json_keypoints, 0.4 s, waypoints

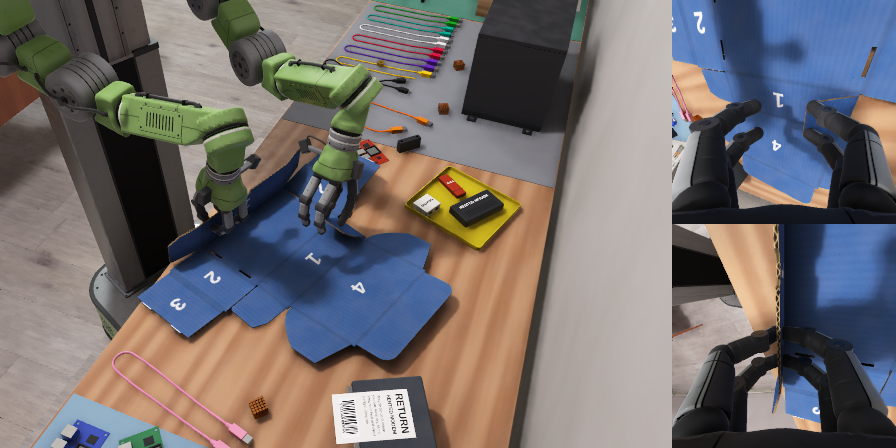R 433 -72 51, -22 -2 -98, 97 11 -22, 0, tips 18 -9 143, 18 3 140, -18 3 140, -18 -10 142. L 591 61 79, 11 -40 -91, -11 91 -41, 50, tips 19 32 147, 18 -33 146, -18 -33 146, -18 33 147. Base. Camera 1150 -503 891, -47 51 -72, 71 70 3
{"right": {"points": [459.2, -69.7, 168.1, 423.5, -73.2, 53.1, 442.9, -70.9, 48.8], "thumb": [17.8, -8.9, 142.6], "index": [18.4, 3.3, 139.5], "middle": [-18.4, 2.7, 140.3], "ring": [-18.4, -9.6, 142.0]}, "left": {"points": [577.8, 109.0, 188.6, 587.4, 92.9, 65.1, 594.9, 29.9, 93.5], "thumb": [19.0, 32.5, 146.5], "index": [18.4, -33.1, 146.4], "middle": [-18.4, -32.9, 146.3], "ring": [-18.4, 33.1, 146.8]}, "base": [0.0, 0.0, 0.000]}

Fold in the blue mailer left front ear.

{"right": {"points": [445.8, -70.1, 156.5, 413.2, -74.0, 40.6, 432.7, -71.8, 36.8], "thumb": [18.1, 10.9, 131.4], "index": [18.4, -21.4, 124.7], "middle": [-18.4, -21.9, 122.7], "ring": [-18.4, 21.3, 123.6]}, "left": {"points": [546.5, 164.5, 214.6, 535.7, 125.1, 96.5, 568.1, 74.1, 131.0], "thumb": [18.1, 32.5, 146.5], "index": [18.4, -33.3, 146.4], "middle": [-18.4, -32.5, 146.8], "ring": [-18.4, 33.5, 146.7]}, "base": [0.0, -0.1, 0.000]}
